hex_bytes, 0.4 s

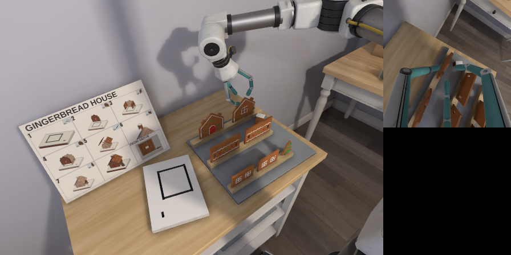R 150 531 731, 39 89 24, 52 0 -85, 46, tips 0 -29 200, 25 15 200, -26 14 200. Base. Camera 691, -6 68 73, 100 9 0

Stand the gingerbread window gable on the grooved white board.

8047EB962800800800DB480086E8007A97CC8008587CD800800800800
